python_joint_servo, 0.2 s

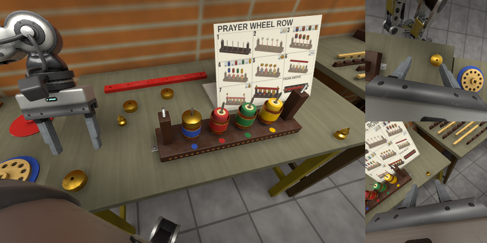R joints 91 93 -64 130 -95 71 32, 414 -339 1017, 70 10 -71, 15 -99 0, 43. L joints 73 96 -71 133 -61 100 -108, 199 309 879, -40 -24 -89, -53 85 0, 71. Torso joints 297. Base. Head 22 49. Camera 112 29 1167, 61 25 -75, 38 -93 0
right.servo_j([1.582, 1.624, -1.113, 2.276, -1.662, 1.245, 0.554])
right.gripper.move(0.043)
left.servo_j([1.280, 1.672, -1.242, 2.327, -1.065, 1.741, -1.881])
left.gripper.move(0.071)
torso.move(0.297)
base.move(0.000, 0.000, 0.000)
head.move(0.387, 0.850)

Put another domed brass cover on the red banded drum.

right.servo_j([1.587, 1.620, -1.107, 2.272, -1.657, 1.255, 0.553])
left.servo_j([1.289, 1.708, -1.339, 2.353, -1.134, 1.764, -2.060])
torso.move(0.294)
head.move(0.390, 0.849)
